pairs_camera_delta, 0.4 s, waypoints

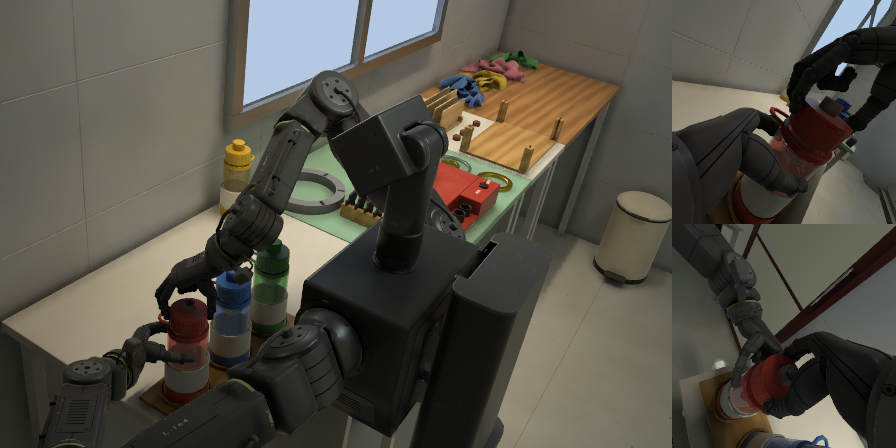R -243 146 1152, -12 85 51, -99 -10 -8, 55, tips 11 5 105, 20 72 105, 6 72 105, -8 35 48, -18 35 43. L -258 202 1182, 80 13 58, 45 51 -73, 61, tips 12 -3 105, 19 -77 106, 6 -76 106, -9 -36 47, -18 -35 43. Base. Camera 1736, 13 -85 -51

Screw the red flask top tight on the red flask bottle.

R: position x=+0 y=+1 z=-1 rotation rx=-6.4 ry=+43.0 rz=+26.8 grip=-15 thumb thumb_x=+5 thumb_y=+33 thumb_z=-6 index index_x=-1 index_y=-14 index_z=-1 middle middle_x=+0 middle_y=-15 middle_z=-3 ring ring_x=+0 ring_y=+1 ring_z=-1 little little_x=+1 little_y=-1 little_z=+0 | L: position x=+0 y=+0 z=+1 rotation rx=+0.0 ry=-0.1 rz=-0.1 grip=-15 thumb thumb_x=+2 thumb_y=-31 thumb_z=-4 index index_x=-1 index_y=+15 index_z=+0 middle middle_x=+0 middle_y=+14 middle_z=-1 ring ring_x=+0 ring_y=+1 ring_z=+0 little little_x=+0 little_y=+0 little_z=+0 | base forward=+0 left=+0 turn_left=+0.0
